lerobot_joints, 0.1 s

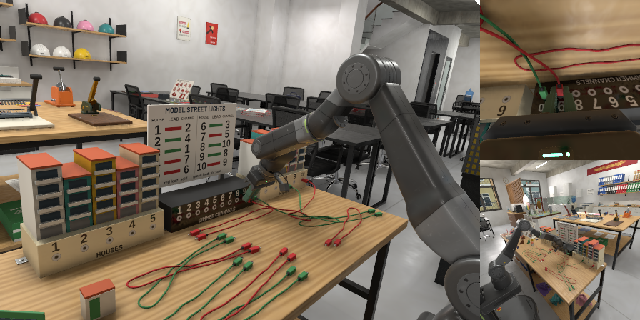R joints 7 50 69 8 32 -13, 743 -139 50, 50 1 -87, 0 100 1, 12. Torso joints 323. Base. Camera 50 663 466, 66 -71 -26, -71 -70 8
{"j1.pos": 7.5, "j2.pos": 50.0, "j3.pos": 68.6, "j4.pos": 7.8, "j5.pos": 32.1, "j6.pos": -13.1, "grip.pos": 11, "t1.pos": 323.4, "forward.pos": 0.0, "left.pos": 0.0, "turn_left.pos": 0.0}

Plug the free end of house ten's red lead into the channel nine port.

{"j1.pos": 7.3, "j2.pos": 51.4, "j3.pos": 66.2, "j4.pos": 7.4, "j5.pos": 32.8, "j6.pos": -12.6, "grip.pos": 0, "t1.pos": 323.3, "forward.pos": 0.1, "left.pos": 0.0, "turn_left.pos": 0.0}
